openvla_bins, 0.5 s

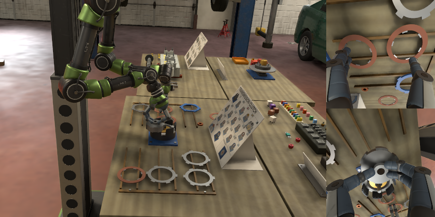R -39 71 1583, -17 90 40, -95 -26 19, 19, tips 0 -19 128, 12 15 131, -12 18 131. L 9 -17 1956, -5 92 39, 14 -38 91, 126, tips 0 76 145, 12 -74 147, -12 -74 146. Base. Camera 1650, 5 -92 -40

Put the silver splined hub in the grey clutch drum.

154 100 187 130 136 125 7 128 127 129 128 127 127 128 128 128 128 128 128 128 128 128 255 128 128 128 128 128 128 128 128 128 128 128 128
